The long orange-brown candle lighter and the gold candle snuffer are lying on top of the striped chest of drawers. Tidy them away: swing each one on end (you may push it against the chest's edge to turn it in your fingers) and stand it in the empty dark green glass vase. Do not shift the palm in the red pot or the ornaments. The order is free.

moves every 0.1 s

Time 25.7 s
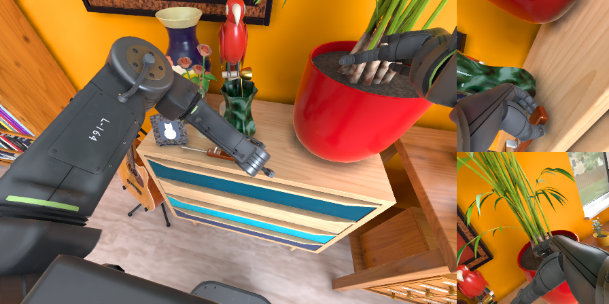C549 R557530328454538580585494552080t513490603i518589604m503590605r489590602l476588586e621520243 L511628354466592522476514404026t513481605i520442605m505441605r492466556l482467550e464539323

Lt501488497i500504499m500507498r500500499l500500499
Lt503469489i499512496m499515494r500500498l501500498
Lt505456478i498519492m499521490r500500497
Lt506456475i497521491m499523489l501500498
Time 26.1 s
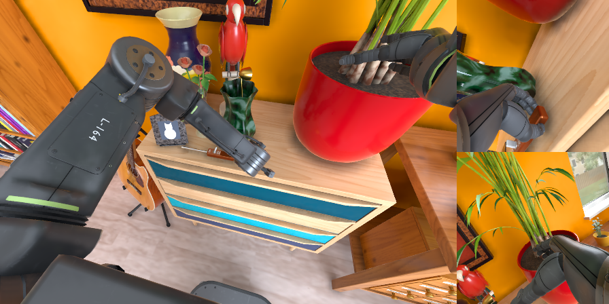C549 R557530328454538580585494552080t513490603i518589604m503590605r489590602l476588586e621520243 L511628354466592522476514404023t513479604i520444605m505443605r492466555l482467549e464539323

Li497522491r500500498l501500498
L499498499r500500498
L499491499m500523488r500500498l500500498
L499482499t506457475r500500498l500500498
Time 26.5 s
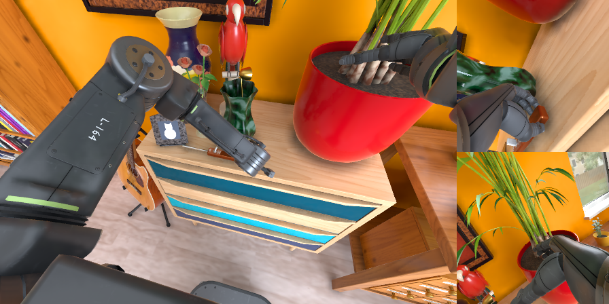C549 R557530328454538580585494552080t513490603i518589604m503590605r489590602l476588586e621520243 L511628354466592522476514404021t513478604i523445605m504443605r492466552l483467547e464538323

L499472497500500501500
L500466496r500500498l500500498e495476495
L500467495
L500472495
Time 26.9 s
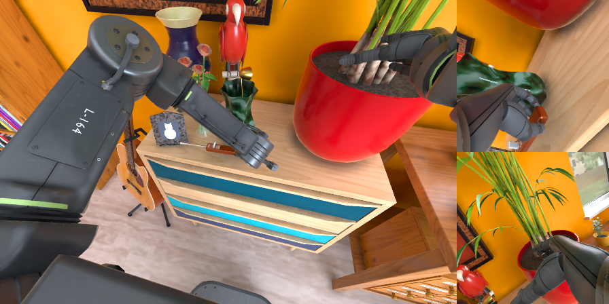C549 R557530328454538580585494552080t513490603i518589604m503590605r489590602l476588586e621520243 L511617353466591522476514404021t513478604i524445605m501444605r492467550l482467545e462531322

L500482496i493522490r500499498l500499499
hold
hold
hold
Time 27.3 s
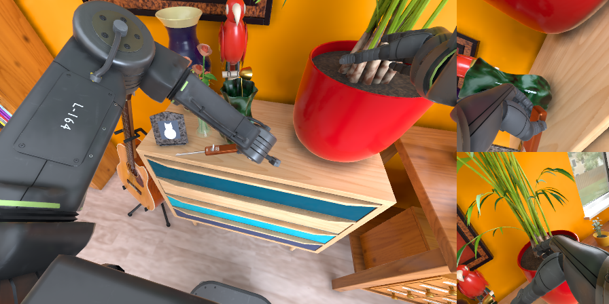C549 R557530328454538580585494552080t513490603i518589604m503590605r489590602l476588586e621520243 L511613352466591522476514404020t517477604i513443604m500447604r492466548l482466544e461528321

L499498499t498458475m504518490r499499499l500499499
L500490495500500497500
L501480490499499493500t493460476i504525490e490485496
L502463485498498487500e483469490
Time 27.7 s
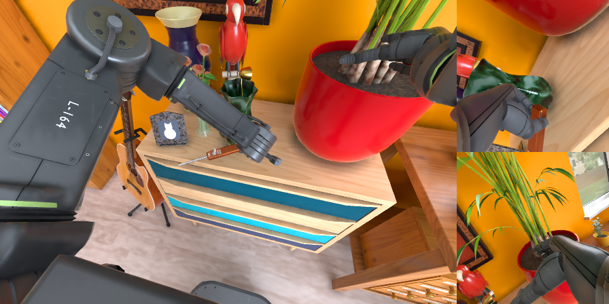C549 R557530328454538580585494552080t513490603i518589604m503590605r489590602l476588586e621520243 L511611352467592522476514404018t522475604i512442604m501448604r491465547l482465543e459526320

L501450484497497482500t491459475m503518490r500499500e473461485
L500439487497496478500i492523490e460462483
L498434491496496476500t508461477i487526489m501514494e451470482
L496431496497495475500t514474484i495511496m499515494e447477482
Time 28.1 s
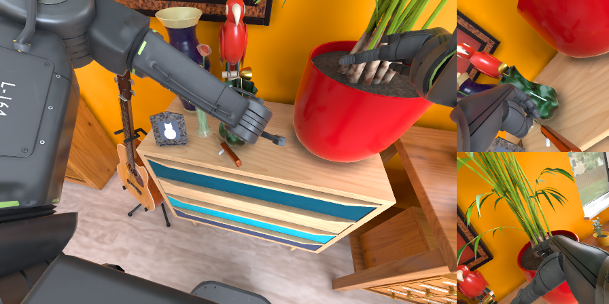C549 R557530328454538580585494552080t513490603i518589604m503590605r489590602l476588586e621520243 L513592347490598518484516403000t505454595i517465596m506451602r491464547l482465543e447514315

L495431500497494475500t512480488m498519491e448483481
L495441502499495478500t505515510i503484510m499503501r500502508l500502507e458490483
L497464501499497486500t504514510i503487508m498506500
Lt504513509i503491506m499507499
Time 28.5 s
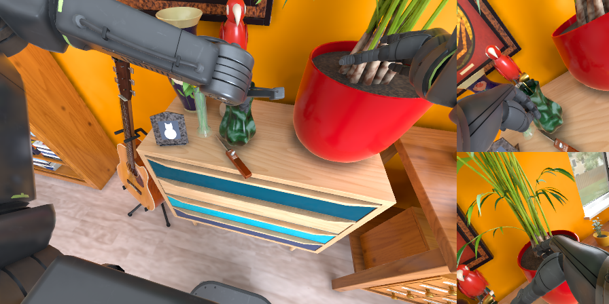C549 R557530328454538580585494552080t513490603i518589604m503590605r489590602l476588586e621520243 L513572347515598515494516402000t509456600i518458603m506450606r492466553l482467548e432509309

L500496500i502499502m499508499
Li500503501r500500501
Lt502496499i499502499m499505498l501500500
Lt502487495i498506497m499507495r500500498l501500498
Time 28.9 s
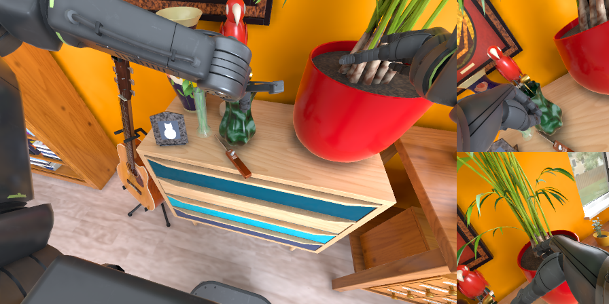C549 R557530328454538580585494552080t513490603i518589604m503590605r489590602l476588586e621520243 L513571347516598515494516401000t512464604i520456606m505456606r492466555l482467550e431509309

L499501497500501500500t501491497i499503498m500505497r500500498
L499507494500505502500t501503500i501494501m501495500l500500499
L500516491501510505500t500520502i501483501m501482501r500500501l500500501
L501527489502517509500t500529501i500477500m500476500r500500502
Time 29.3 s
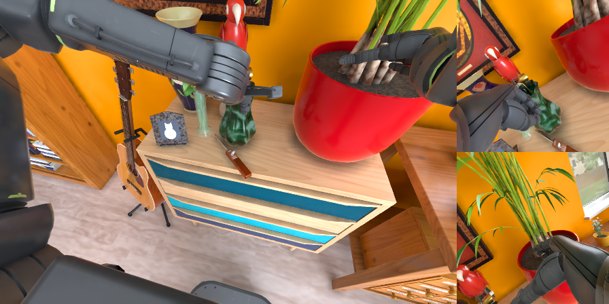C549 R557530328454538580585494552080t513490603i518589604m503590605r489590602l476588586e621520243 L512573346515598515489516402002t513465604i520451606m505451605r492466554l482467548e431510309

L503537488502523512500i500479500m500479500
L504544489503527515500l500500501e509514511
L504548490504528516500e513514512
L505549491505529516500e514519514
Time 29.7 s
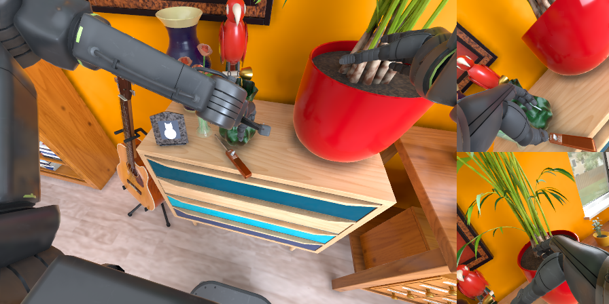C549 R557530328454538580585494552080t513490603i518589604m503590605r489590602l476588586e621520243 L514587342503599516458515410047t512490605i520431606m505431606r492466555l482467550e434514313

L505550491506529517500e513529518
L506551491507528517500e514535519
L506551491507527517500e515537518
L506547490507524515500e513538516
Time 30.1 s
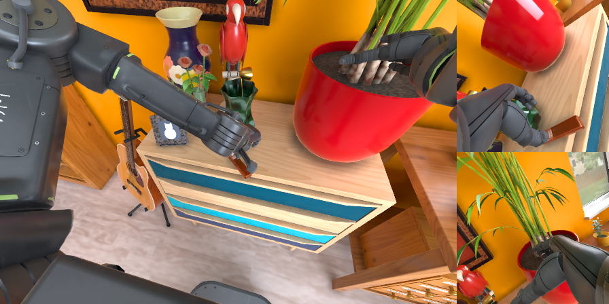C549 R557530328454538580585494552080t513490603i518589604m503590605r489590602l476588586e621520243 L515605340489596524428509431048t512491605i520430606m505431606r492466555l482467550e439524319

L505539489506520513500e510536513
L504529490505513509500
L502520492503508505500
L501510495
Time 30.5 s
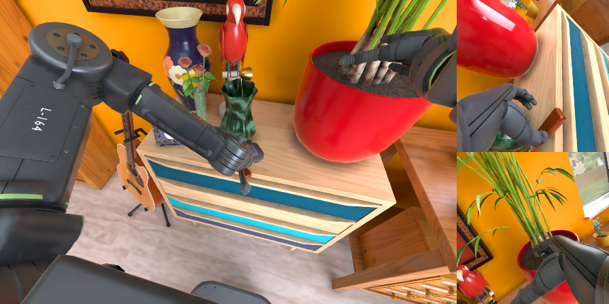C549 R557530328454538580585494552080t513490603i518589604m503590605r489590602l476588586e621520243 L517616337482593533416503446048t512491605i520430606m505431606r492466555l482467550e442535323

L500504497
hold
hold
hold
L498508501498500500500t500497500i500503500m500503500
